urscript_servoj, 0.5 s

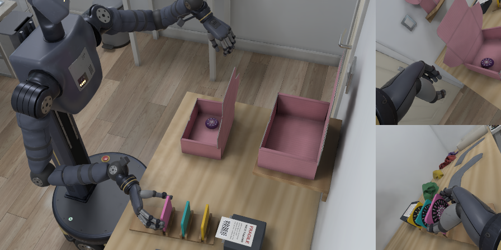R joints -8 14 -4 117 -47 -49 140, 545 -335 86, 97 11 -21, 11 -99 0, 85, tips 15 -2 124, 21 98 125, 4 98 125, -13 97 121, -27 94 107. L joints 40 53 -11 113 61 -86 0, 548 323 237, 19 6 -98, -89 44 -14, 30, tips 15 -24 125, 21 -69 125, 4 -69 125, -12 -69 121, -27 -71 109. Torso joints 662. Base. Camera 931 -977 1313, -26 62 -74, 94 33 -6
servoj([-0.1464, 0.2405, -0.0735, 2.0400, -0.8154, -0.8554, 2.4464]) # right
rq_move(30) # right
set_thumb([0.015, -0.002, 0.124]) # right
set_index([0.021, 0.098, 0.125]) # right
set_middle([0.004, 0.098, 0.125]) # right
set_ring([-0.013, 0.097, 0.121]) # right
set_little([-0.027, 0.094, 0.107]) # right
servoj([0.6929, 0.9171, -0.1892, 1.9674, 1.0668, -1.5052, 0.0075]) # left
rq_move(175) # left
set_thumb([0.015, -0.024, 0.125]) # left
set_index([0.021, -0.069, 0.125]) # left
set_middle([0.004, -0.069, 0.125]) # left
set_ring([-0.012, -0.069, 0.121]) # left
set_little([-0.027, -0.071, 0.109]) # left
set_torso([0.662])
set_base([0.000, 0.000, 0.0000])

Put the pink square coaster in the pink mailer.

servoj([-0.0702, 0.3363, -0.1428, 2.2367, -0.6165, -1.0857, 2.1565]) # right
rq_move(69) # right
set_thumb([0.016, 0.022, 0.125]) # right
set_index([0.021, 0.084, 0.127]) # right
set_middle([0.004, 0.091, 0.125]) # right
set_ring([-0.013, 0.093, 0.122]) # right
set_little([-0.027, 0.094, 0.108]) # right
servoj([0.6911, 0.9174, -0.1886, 1.9670, 1.0669, -1.5037, 0.0066]) # left
set_little([-0.027, -0.072, 0.109]) # left
set_base([0.000, 0.000, -0.0001])
